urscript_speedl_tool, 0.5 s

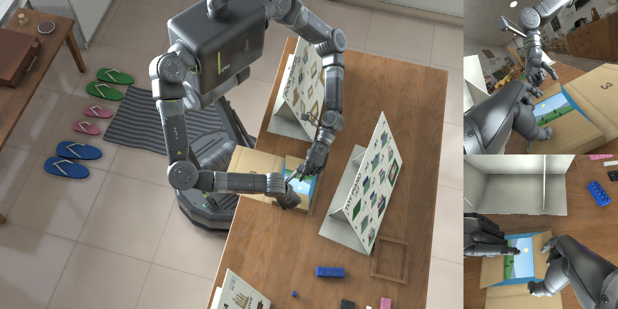R 212 1692 781, -4 76 65, 63 52 -58, 47, tips 15 5 123, 15 89 124, 6 44 75, -10 40 66, -22 39 60. L 270 1695 856, -33 89 -31, 28 41 87, 46, tips 12 -6 123, 15 -89 124, 6 -44 75, -10 -40 66, -21 -39 60. Base. Camera 1754, 0 88 48, 100 0 0

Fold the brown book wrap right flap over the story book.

speedl(in_tool([-0.001, -0.001, 0.000, 0.00, 0.00, 0.00]), a=5) # right
rq_move(98) # right
set_thumb([0.000, 0.000, 0.000]) # right
set_index([0.000, 0.000, 0.000]) # right
set_middle([0.000, 0.000, 0.000]) # right
set_ring([0.000, 0.000, 0.000]) # right
set_little([0.000, 0.000, 0.000]) # right
speedl(in_tool([-0.027, -0.023, 0.014, -0.27, 0.06, -0.07]), a=5) # left
rq_move(57) # left
set_thumb([0.007, 0.029, -0.007]) # left
set_index([0.000, -0.026, -0.003]) # left
set_middle([0.000, 0.000, 0.000]) # left
set_ring([0.000, 0.000, 0.000]) # left
set_little([0.000, 0.000, 0.000]) # left
set_base([0.000, 0.000, 0.000])
